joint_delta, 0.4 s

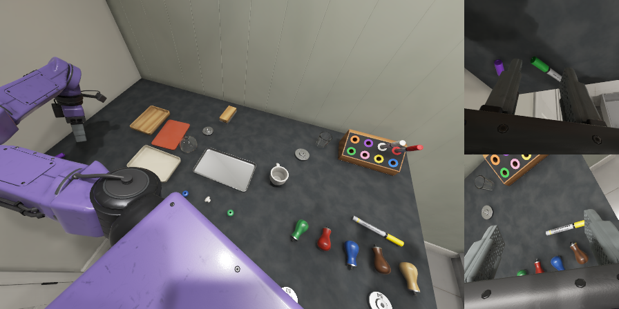R joints 151 79 58 124 77 86 26, 475 -266 1121, 54 25 -80, 0 -95 -30, 94. L joints 67 127 97 84 47 120 -95, 68 745 935, -42 0 -91, -17 -98 8, 46. Torso joints 701. Base. Head 40 55. Camera 105 46 1406, 44 37 -82, 64 -77 0

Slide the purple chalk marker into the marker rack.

L542479401312486378436500 B500500500
